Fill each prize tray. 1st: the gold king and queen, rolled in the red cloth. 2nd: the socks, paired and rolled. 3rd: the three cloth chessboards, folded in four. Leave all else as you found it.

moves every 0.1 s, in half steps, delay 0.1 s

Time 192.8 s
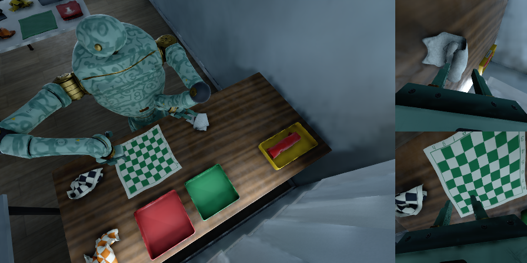C565 R403716310500600500594500534044e335636305 L493735383581558489557418492052e502657370

hold
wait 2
L504498499500498502503
L527492484502498512500
L554484470504498525500
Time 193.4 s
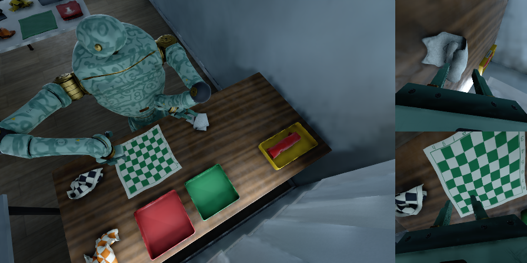C565 R403716310500600500594500534044e334636305 L494735382580559490559419492055e508656374

L562486472503498531500e649508653
L554490479503498533500
L541496487503500533500
L534502493503500533500
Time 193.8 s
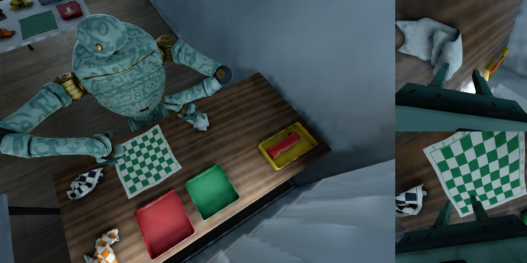C565 R403716310500600500594500535044e334636305 L506732377564576494576435491055e534660406

L529506497501500533500
L525506498501500533500
L520506501503500533500
L516506503502500535500
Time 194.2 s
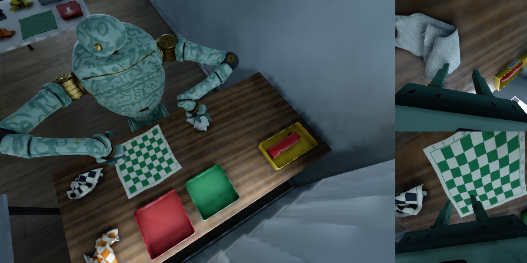C565 R403716310500600500594500534044e334636305 L511733376547588496588453491055e539662422

L509506506502500535500
L505506507503500533500
L500508510503498533500
L498510512502498535500
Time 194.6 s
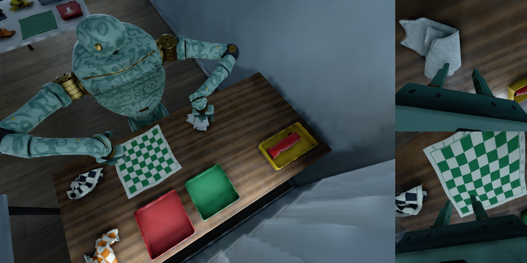C565 R403716310500600500594500534044e335636305 L514735377520598499598480490055e540663438

L496512513502500535500
L493512515503500533500
L489512516503498533500
L487510516501498531500
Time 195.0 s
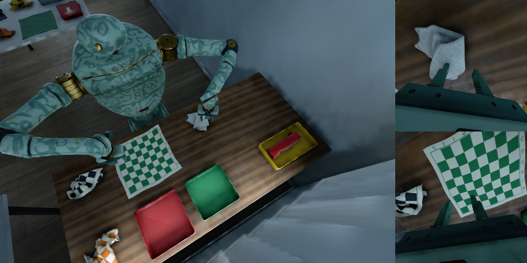C565 R403716310500600500594500534044e335636305 L513738380497600501600503491055e540663444

L492508511501498520500
hold
hold
hold
